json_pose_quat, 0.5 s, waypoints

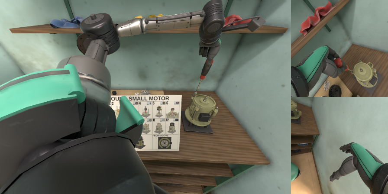R 259 -376 481, 0 0 -100, 99 14 0, 96, tips 15 -12 123, 21 106 124, 4 106 125, -13 107 122, -28 104 102. L 541 300 392, 18 -3 -98, -90 -41 -15, 14, tips 12 -26 124, 15 -66 125, 7 -45 63, -10 -43 56, -22 -42 51. Base. Head 57 39. Camera 50 72 580, 42 65 -63, 84 -55 -1
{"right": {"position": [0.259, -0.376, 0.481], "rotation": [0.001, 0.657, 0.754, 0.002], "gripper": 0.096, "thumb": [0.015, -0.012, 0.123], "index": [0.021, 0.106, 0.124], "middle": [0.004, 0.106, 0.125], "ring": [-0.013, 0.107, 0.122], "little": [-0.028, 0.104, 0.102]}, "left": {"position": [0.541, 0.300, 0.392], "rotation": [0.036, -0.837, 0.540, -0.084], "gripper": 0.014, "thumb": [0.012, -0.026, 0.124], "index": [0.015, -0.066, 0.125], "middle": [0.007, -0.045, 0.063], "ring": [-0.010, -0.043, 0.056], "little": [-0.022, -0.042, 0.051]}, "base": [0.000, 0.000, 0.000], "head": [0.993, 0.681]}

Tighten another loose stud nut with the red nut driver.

{"left": {"position": [0.541, 0.300, 0.393], "rotation": [0.076, -0.987, 0.037, -0.138], "gripper": 0.000, "thumb": [0.018, -0.064, 0.108], "index": [0.022, -0.030, 0.107]}, "head": [0.992, 0.681]}
